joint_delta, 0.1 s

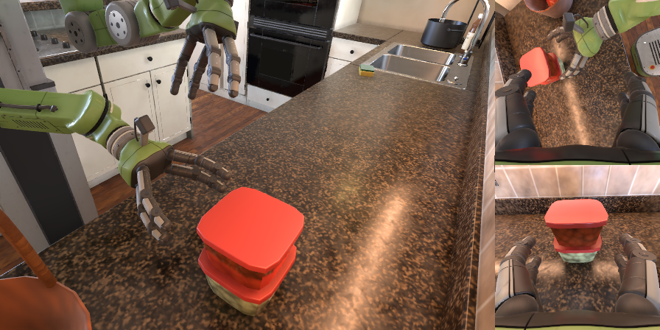R joints -27 -21 81 32 121 37 -47, 689 -6 1026, 95 3 -31, 3 -100 0, 126, tips 18 -71 147, 18 71 147, -18 71 147, -18 -71 147. L joints 4 16 76 36 96 -151 54, 604 109 1162, 19 -49 -85, -89 28 -36, 126, tips 19 77 145, 18 -77 144, -18 -78 144, -18 77 144. Torso joints 751. Camera 949 -251 1354, -45 68 -58, 81 58 5

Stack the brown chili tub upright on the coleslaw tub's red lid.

R483426547545492531489500t500500500i500500500m500501501r500500500 L500504498498499500500500i500500500r500500500 T498
